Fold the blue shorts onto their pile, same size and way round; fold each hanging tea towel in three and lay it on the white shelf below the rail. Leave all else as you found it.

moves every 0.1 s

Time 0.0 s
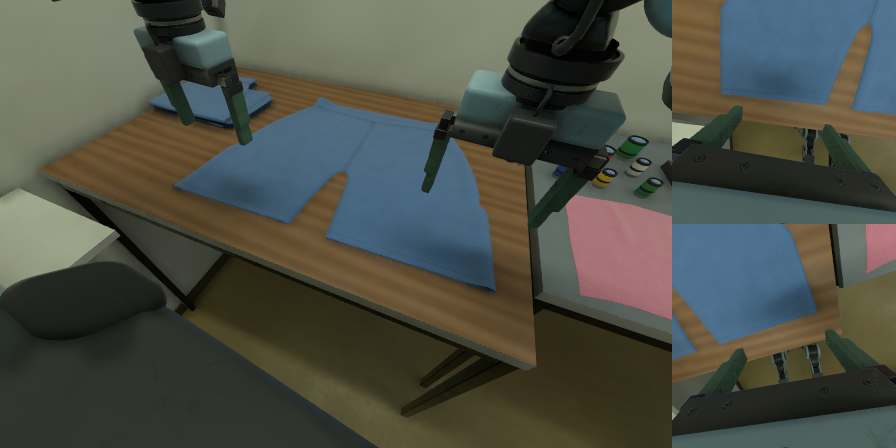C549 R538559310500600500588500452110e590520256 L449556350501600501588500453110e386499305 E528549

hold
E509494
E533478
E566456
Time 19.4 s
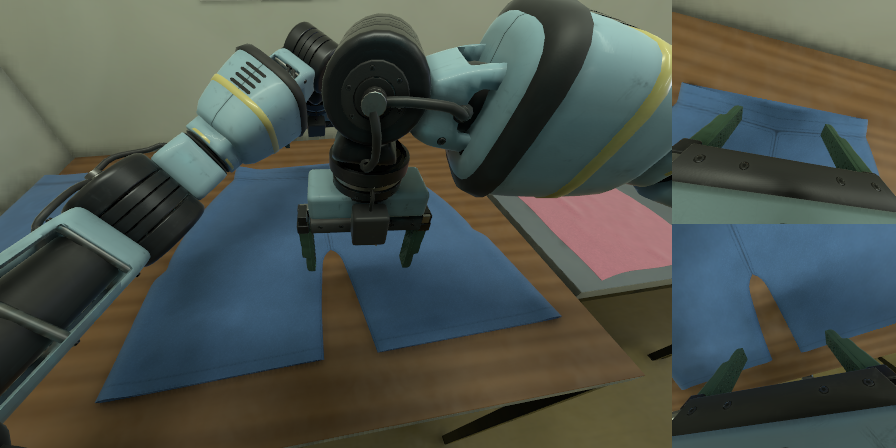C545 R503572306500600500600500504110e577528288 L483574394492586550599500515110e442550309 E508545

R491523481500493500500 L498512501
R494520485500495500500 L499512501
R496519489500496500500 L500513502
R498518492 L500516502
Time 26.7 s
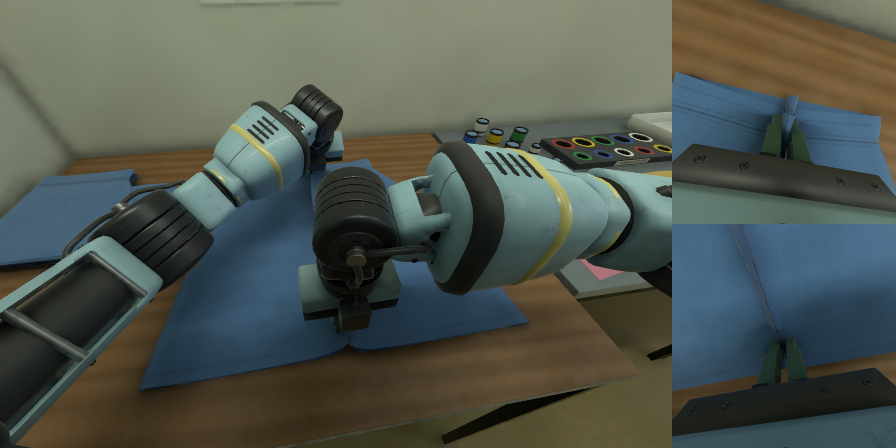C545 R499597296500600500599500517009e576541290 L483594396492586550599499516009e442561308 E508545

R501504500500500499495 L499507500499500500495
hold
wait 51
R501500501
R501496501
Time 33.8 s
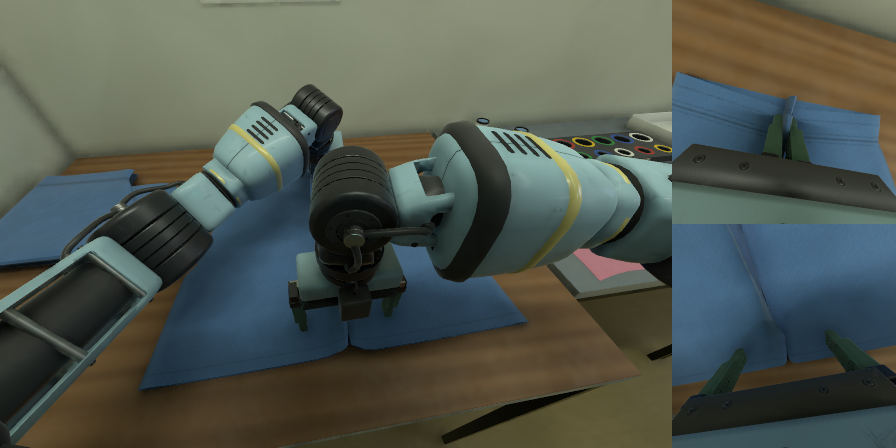C545 R499593297500600500599500517109e576539290 L483594396493586550599499516006e441561308 E508545

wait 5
R500503500500500500493
R500506500500500500485
R500508499
R500509499
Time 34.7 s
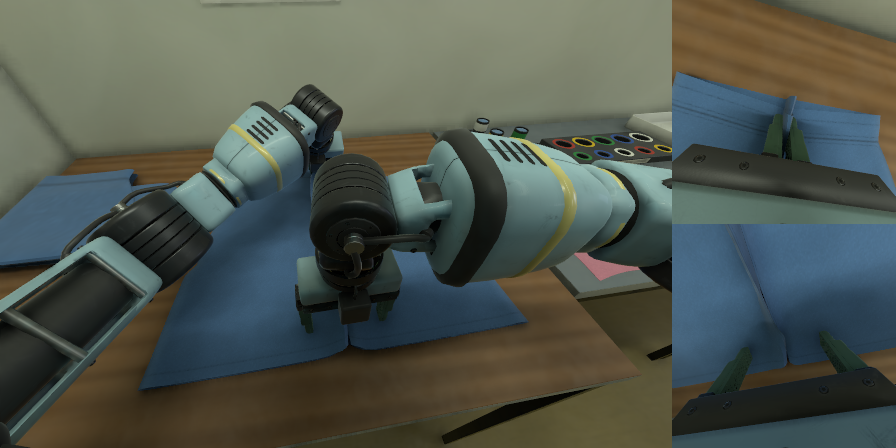C545 R499595297500600500599500517094e576540290 L483594396493586550599499516006e441561308 E508545

R500508500
R500506501
R500505501
R500505501
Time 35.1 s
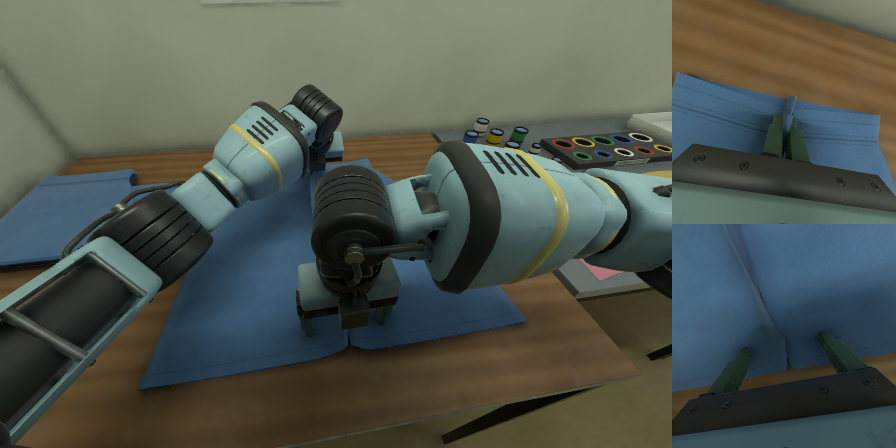C545 R499597297500600500599500517094e576541290 L483594396493586551599499516006e441561308 E508545

hold
R501505501500501500490
R501505501500501500490
R500505501500500500490
hold
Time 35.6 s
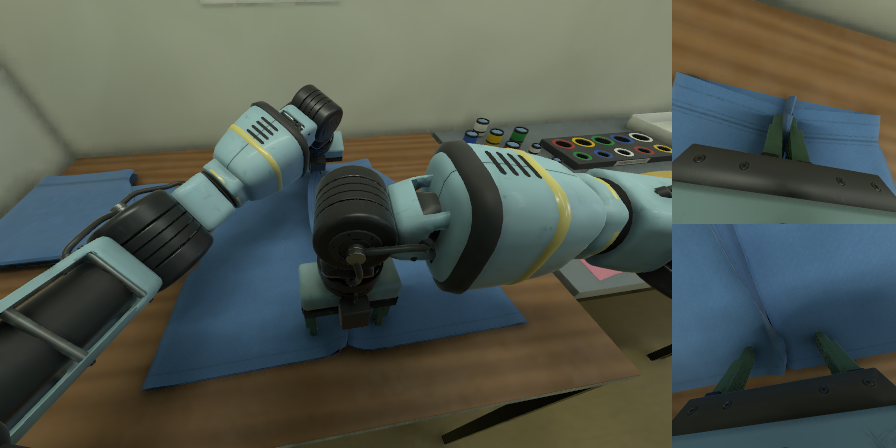C545 R499597297500600501599500516080e576542290 L483594396493586551599499516006e441561308 E508545

hold
hold
R500505500499500500490
R500505500499500500490
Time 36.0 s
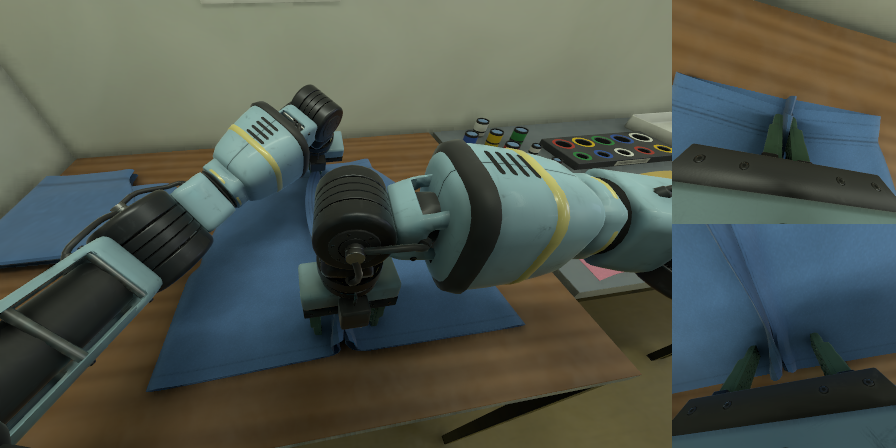C545 R499597297500600500599500516071e576542290 L483594396493586551599499516006e441561308 E508545

R501505500500500500495
hold
R500505500500500499490
R500505500499500499490
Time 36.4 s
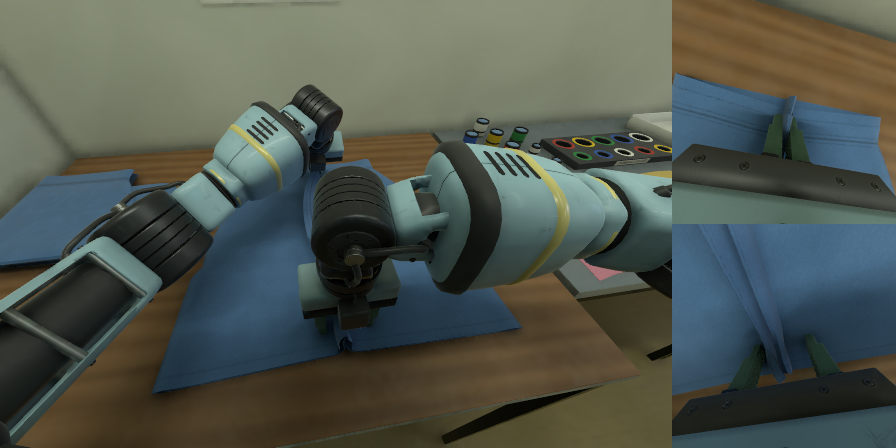C545 R499597297500600501599500516057e576541290 L483594396493586551599499516006e441561308 E508545

R501505501499500500495
hold
R501505500500500500490
R501505500500500499490
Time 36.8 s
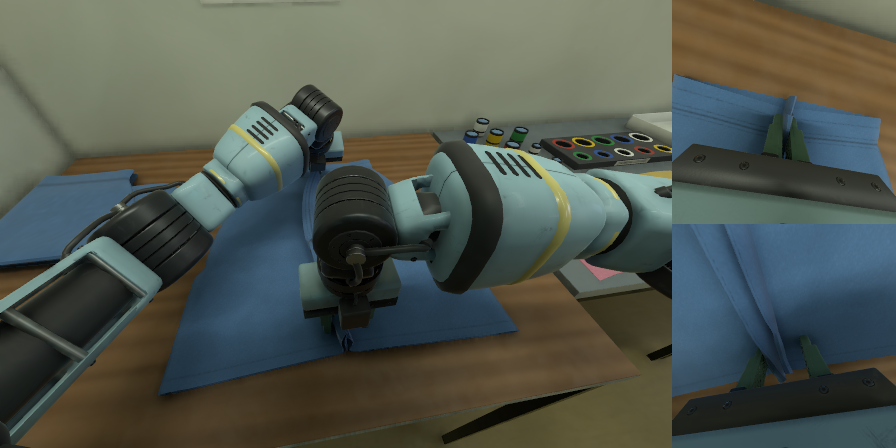C545 R499597297500600501599500516043e576542290 L483594396493586551599499516006e441561308 E508545

R500505500500499499495
hold
R501505500499500500490
R501505500499500500490
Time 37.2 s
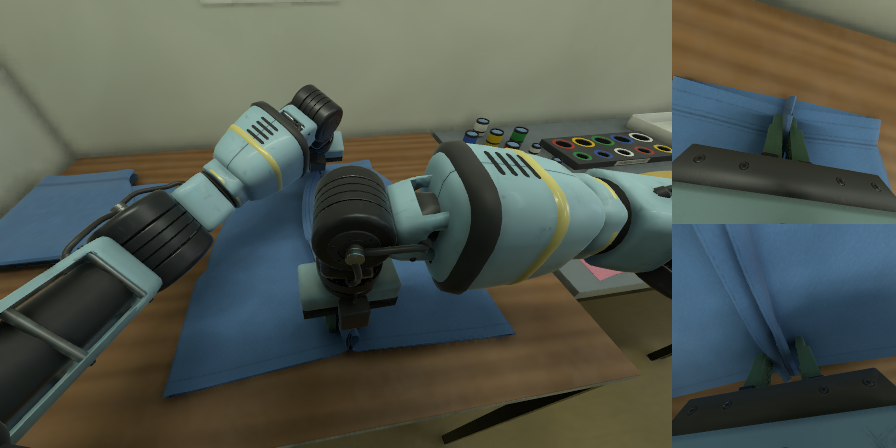C545 R499597297500600500599500516030e576542290 L483594396493586551599499516006e441561308 E508545

R501505501499500500495
hold
R501505500500500499490
R500505500500500499490
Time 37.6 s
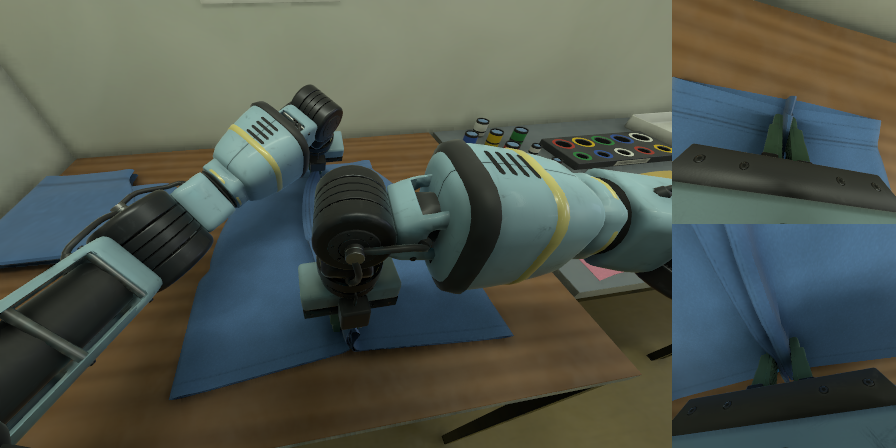C545 R499597297500600500599500516017e576542290 L483594396493586551599499516006e441561308 E508545

R500505500500500500494
hold
R501505500499500500493
R501505500499500499493
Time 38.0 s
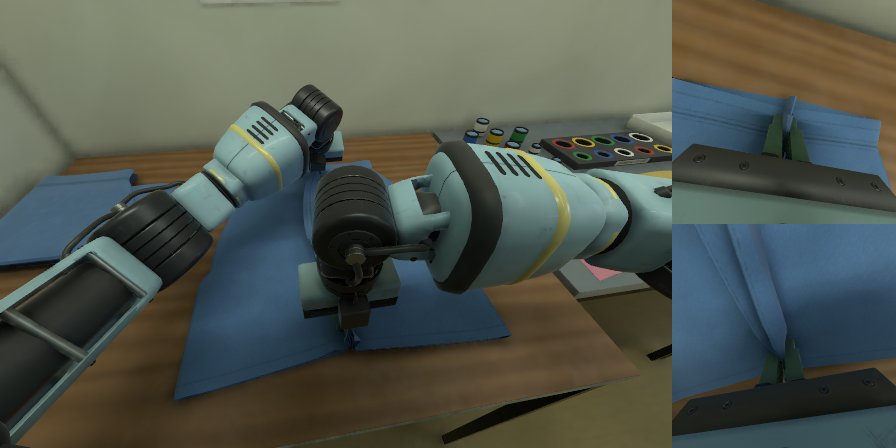C545 R499597297500600500599500516005e576542290 L483594396493586551599499516006e441561308 E508545

hold
hold
hold
R501505500500500500490
